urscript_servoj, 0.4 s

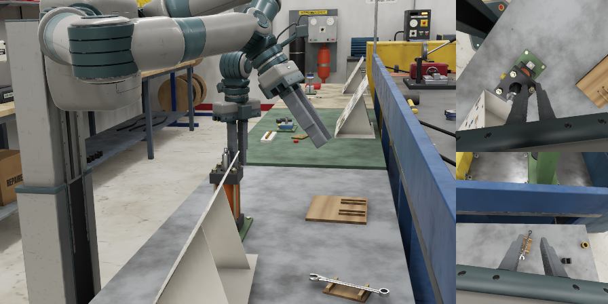R joints 85 60 -83 121 -125 83 73, 654 -342 333, 57 -10 -82, -18 -98 0, 38. L joints 111 4 -130 122 -91 47 -111, 424 -2 192, 0 0 -100, 68 73 0, 18. Torso joints 831. Base. Camera 676 -1420 561, -19 95 -23, 98 19 -3
servoj([1.4769, 1.0423, -1.4463, 2.1187, -2.1774, 1.4407, 1.2704]) # right
rq_move(179) # right
servoj([1.9427, 0.0622, -2.2650, 2.1365, -1.5833, 0.8192, -1.9438]) # left
rq_move(219) # left
set_torso([0.831])
set_base([0.000, 0.000, 0.0000])

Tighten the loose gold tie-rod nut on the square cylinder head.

servoj([1.9407, 0.0617, -2.2633, 2.1333, -1.5778, 0.8231, -0.9766]) # left
set_base([0.000, 0.000, 0.0001])
